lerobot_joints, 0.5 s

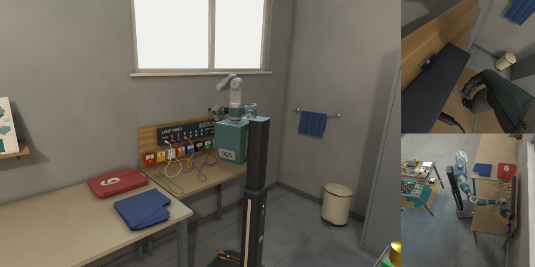R joints 114 69 -122 75 -105 79 -64, 554 -552 1011, 29 19 -94, -22 -94 -26, 9, tips 14 34 124, 24 57 125, 6 58 125, -10 43 56, -22 42 51. Torso joints 706. Base. Camera -601 1145 1556, 59 -76 -26, -79 -61 0
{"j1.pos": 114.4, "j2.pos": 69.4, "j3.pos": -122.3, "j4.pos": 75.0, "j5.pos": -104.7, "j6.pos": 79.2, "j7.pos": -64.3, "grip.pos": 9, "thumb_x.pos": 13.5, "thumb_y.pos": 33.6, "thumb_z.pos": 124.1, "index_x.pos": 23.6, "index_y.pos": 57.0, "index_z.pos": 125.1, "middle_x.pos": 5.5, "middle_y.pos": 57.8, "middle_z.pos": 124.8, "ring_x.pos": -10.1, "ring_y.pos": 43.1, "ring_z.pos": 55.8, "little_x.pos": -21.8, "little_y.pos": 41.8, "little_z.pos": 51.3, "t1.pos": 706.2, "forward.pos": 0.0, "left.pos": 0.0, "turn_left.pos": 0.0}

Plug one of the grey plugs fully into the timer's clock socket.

{"j1.pos": 114.1, "j2.pos": 68.8, "j3.pos": -122.2, "j4.pos": 74.2, "j5.pos": -104.5, "j6.pos": 78.8, "j7.pos": -64.6, "grip.pos": 0, "thumb_x.pos": 18.4, "thumb_y.pos": 53.8, "thumb_z.pos": 117.0, "index_x.pos": 21.8, "index_y.pos": 47.3, "index_z.pos": 121.4, "middle_x.pos": 5.4, "middle_y.pos": 49.7, "middle_z.pos": 121.1, "ring_x.pos": -10.4, "ring_y.pos": 42.5, "ring_z.pos": 56.0, "little_x.pos": -21.4, "little_y.pos": 41.8, "little_z.pos": 51.3, "t1.pos": 706.1, "forward.pos": 0.0, "left.pos": 0.0, "turn_left.pos": 0.0}
